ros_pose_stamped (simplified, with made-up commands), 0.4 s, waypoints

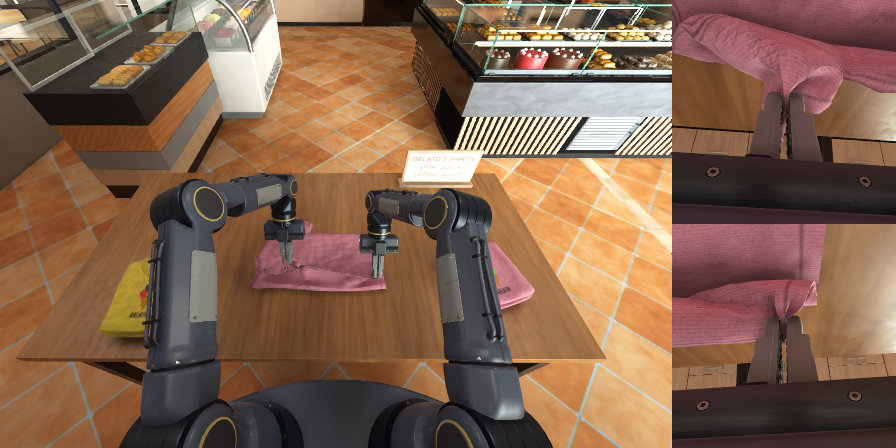R 493 -128 857, -57 0 -82, 0 -100 0, 4. L 515 148 901, -48 -1 -88, 0 -100 0, 4. Base. Head 0 49. Camera 53 0 1593, 66 0 -75, 0 -100 0
right_pose: {position: {x: 0.4929, y: -0.1276, z: 0.8572}, orientation: {x: -0.954, y: 0.000, z: 0.301, w: 0.001}}
right_gripper: {position: 0.0038}
left_pose: {position: {x: 0.5153, y: 0.1479, z: 0.9013}, orientation: {x: 0.968, y: 0.001, z: -0.250, w: 0.002}}
left_gripper: {position: 0.0045}
base: {forward: 0.0000, left: 0.0000, turn_left: 0.000}
head: {pan: 0.000, tilt: 0.850}

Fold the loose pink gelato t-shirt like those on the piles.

right_pose: {position: {x: 0.4770, y: -0.1276, z: 0.8696}, orientation: {x: -0.942, y: -0.004, z: 0.337, w: 0.000}}
right_gripper: {position: 0.0026}
left_pose: {position: {x: 0.4786, y: 0.1473, z: 0.9326}, orientation: {x: 0.963, y: 0.001, z: -0.269, w: 0.002}}
left_gripper: {position: 0.0064}
base: {forward: 0.0000, left: 0.0001, turn_left: 0.000}
head: {pan: 0.002, tilt: 0.850}
